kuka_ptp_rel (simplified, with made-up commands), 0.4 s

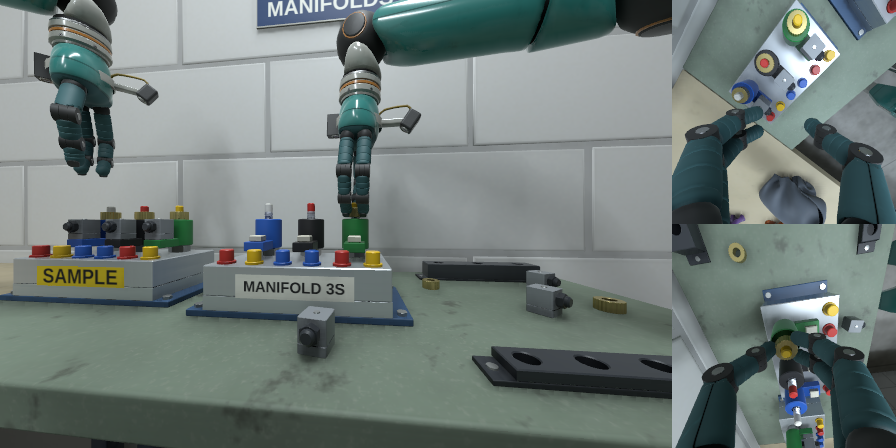R joints 132 41 -76 83 109 -95 -101, 505 13 130, -2 3 -100, -99 10 2, 15, tips 0 -16 145, 12 15 146, -12 17 147. L joints 128 98 -73 96 -70 109 -110, 462 397 194, 1 0 -100, -77 -63 -1, 45, tips 0 31 145, 12 -31 147, -12 -31 146. Torso joints 369. Base. Head 6 0. Camera 183 9 104, 99 10 0, 10 -99 0

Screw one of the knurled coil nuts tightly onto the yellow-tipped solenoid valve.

R: PTP_REL {A1 2.65, A2 1.45, A3 -4.16, A4 2.13, A5 1.75, A6 3.53, A7 49.44}
R: GRIP(0.8)
L: PTP_REL {A1 -0.14, A2 -0.02, A3 -0.08, A4 0.06, A5 -0.02, A6 -0.15, A7 0.00}
L: GRIP(45.4)
SET_torso({t1 0.8})
